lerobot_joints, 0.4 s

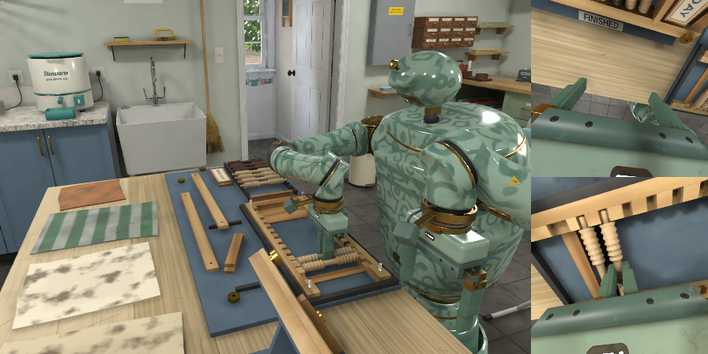R joints 96 5 -79 101 -141 127 50, 418 46 911, 0 0 -100, 0 -100 0, 11. L joints 126 76 -87 115 163 -143 98, 415 378 1040, 0 -1 -100, 0 -100 1, 110. Torso joints 221. Base. Camera 803 748 1420, -30 -88 -37, -94 33 -1
{"right_j1.pos": 96.1, "right_j2.pos": 4.6, "right_j3.pos": -79.0, "right_j4.pos": 101.2, "right_j5.pos": -140.6, "right_j6.pos": 127.2, "right_j7.pos": 50.3, "right_grip.pos": 10, "left_j1.pos": 126.3, "left_j2.pos": 76.0, "left_j3.pos": -86.8, "left_j4.pos": 115.1, "left_j5.pos": 162.8, "left_j6.pos": -142.7, "left_j7.pos": 98.1, "left_grip.pos": 100, "t1.pos": 221.5, "forward.pos": 0.0, "left.pos": 0.0, "turn_left.pos": 0.0}

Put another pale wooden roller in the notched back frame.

{"right_j1.pos": 96.1, "right_j2.pos": 4.5, "right_j3.pos": -79.0, "right_j4.pos": 101.2, "right_j5.pos": -140.5, "right_j6.pos": 127.2, "right_j7.pos": 50.3, "right_grip.pos": 24, "left_j1.pos": 126.3, "left_j2.pos": 76.1, "left_j3.pos": -86.8, "left_j4.pos": 115.1, "left_j5.pos": 162.8, "left_j6.pos": -142.7, "left_j7.pos": 98.1, "left_grip.pos": 100, "t1.pos": 221.5, "forward.pos": 0.0, "left.pos": -0.1, "turn_left.pos": 0.0}
